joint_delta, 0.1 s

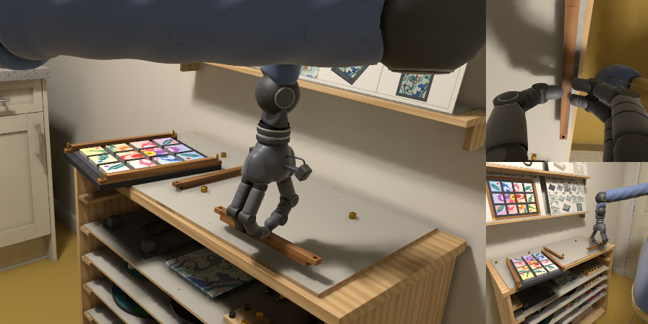R joints 113 77 -121 128 -80 -1 -27, 525 -477 54, 0 1 -100, -97 23 1, 11, tips 0 -18 159, 15 15 160, -15 15 160. Torso joints 638. Base. Camera -245 -902 493, 80 50 -33, 55 -83 7

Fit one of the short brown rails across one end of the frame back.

R499444509490511521547489t500509495i500494496m500494496 T503 B500500500
